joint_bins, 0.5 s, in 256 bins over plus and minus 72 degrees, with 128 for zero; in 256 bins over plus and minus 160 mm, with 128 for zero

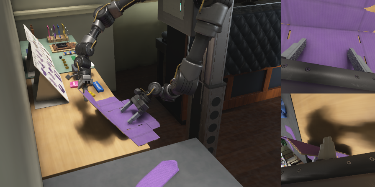R joints 60 22 -106 58 -20 20 124, 584 -94 869, 13 68 -72, 16 -73 -66, 0. L joints 22 6 -112 71 69 -56 49, 405 39 798, 80 -2 -59, -2 -100 0, 108. Torso joints 929. Base. Camera 832 1291 1650, -33 -81 -48, -92 38 -1

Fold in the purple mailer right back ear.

126 134 122 141 144 103 102 0 128 128 128 128 128 128 128 249 128 128 128 128
